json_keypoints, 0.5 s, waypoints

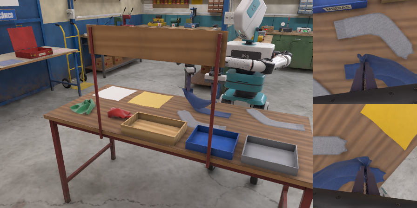R 370 -327 931, 0 0 -100, -84 -55 0, 6. L 489 -102 930, 0 -1 -100, 11 -99 1, 4. Base. Camera 1952 311 1523, -80 -46 -39, -50 87 0
{"right": {"points": [369.9, -326.2, 1050.7, 381.0, -319.6, 930.7, 359.5, -333.6, 930.7]}, "left": {"points": [488.4, -101.0, 1050.0, 489.9, -113.6, 930.1, 487.3, -89.7, 930.0]}, "base": [0.0, 0.0, 0.000]}

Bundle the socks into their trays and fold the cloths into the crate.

{"right": {"points": [324.6, -301.7, 975.3, 335.9, -294.3, 855.3, 313.5, -309.1, 855.3]}, "left": {"points": [442.8, -77.9, 976.1, 443.8, -87.7, 856.1, 441.5, -67.9, 856.1]}, "base": [-0.1, 0.0, 0.000]}
